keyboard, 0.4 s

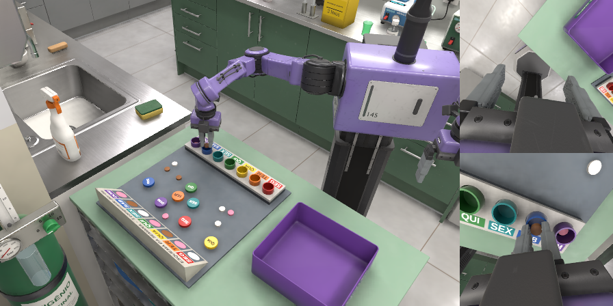R -70 881 1030, 0 100 1, -99 0 17, 18. L 501 639 627, 0 100 0, -98 0 17, 94. Base. Camera 1845, 1 67 74, 100 -1 0

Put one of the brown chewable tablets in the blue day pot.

R> f10 w2 x3
